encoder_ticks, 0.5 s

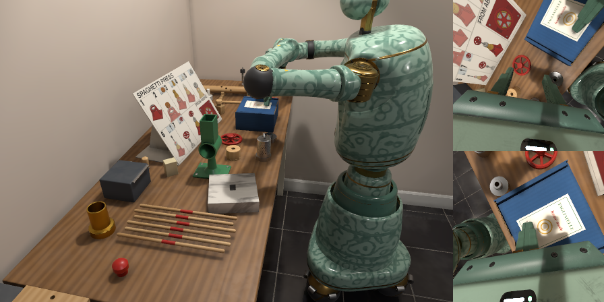R joints 88 33 -79 112 108 -82 14, 464 -17 99, 3 47 -88, 100 -6 0, 0. L joints 110 42 -84 136 110 -114 66, 454 133 192, 49 -4 -87, -79 -43 -43, 60. Torso joints 237. Base. Camera 48 1299 659, 37 -78 -50, -91 -41 -3
3053,2422,1146,3325,3278,1109,2211,0,3298,2525,1091,3597,3296,748,2796,60,237,0,0,2048

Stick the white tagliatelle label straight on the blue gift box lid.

3143,2475,1183,3331,3423,1047,2203,55,3298,2524,1090,3596,3296,747,2796,60,237,0,0,2048
